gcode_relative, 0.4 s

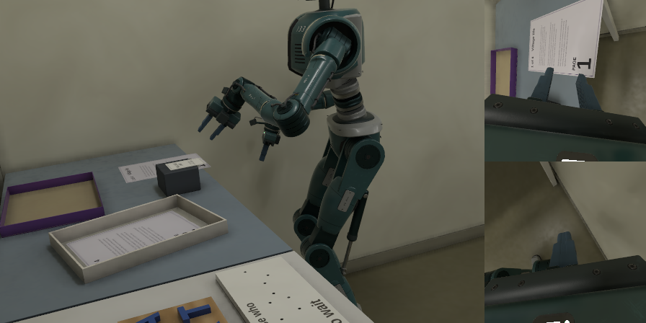R 274 -286 717, 38 0 -93, -3 -100 -1, 0. L 470 111 945, 67 -25 -70, -74 -11 -66, 39. Base. Camera 366 1960 1385, 0 -96 -29, -100 3 -9

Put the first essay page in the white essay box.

T1 G91 G1 X0.0 Y0.0 Z0.0 A0.0 B0.0 C0.0 S0.4
T2 G91 G1 X-8.2 Y-30.2 Z4.4 A6.5 B13.5 C1.2 S50.5
